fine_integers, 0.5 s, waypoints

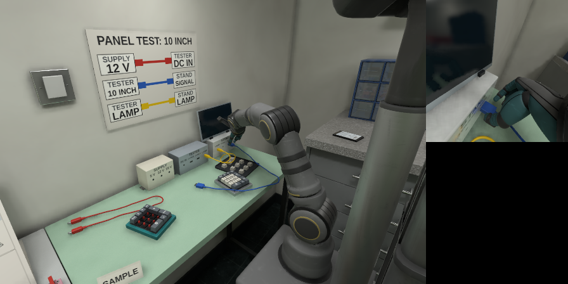R 547 -273 55, 46 2 -89, 4 -100 0, 17, tips 12 19 104, 13 60 105, 6 36 62. Base. Camera -71 523 481, 63 -67 -39, -73 -68 -2
54720,-27312,5472,-30468,-662,-7411,1691,1220,1868,10426,1281,6030,10549,554,3609,6169,0,0,0

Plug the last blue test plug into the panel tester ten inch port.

49364,-21282,11323,-30308,-1316,-7342,1941,1322,1667,10426,1281,6130,10549,551,3614,6107,4,-4,0
